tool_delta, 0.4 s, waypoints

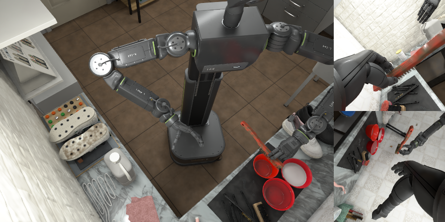R 89 945 354, 10 42 -90, 99 0 11, 81, tips 13 -19 99, 18 97 99, 4 98 100, -10 98 98, -23 94 81. L 449 958 326, -40 90 -19, 68 43 60, 14, tips 14 -26 105, 19 -52 106, 5 -53 105, -9 -36 47, -18 -35 43. Base. Camera 1271, 0 87 49, 100 0 0

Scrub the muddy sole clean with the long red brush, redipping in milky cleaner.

R500500500r500500500l500501500 L462547512503502460486t501476491i499513495m500511495r500501500l500500500 B500500500
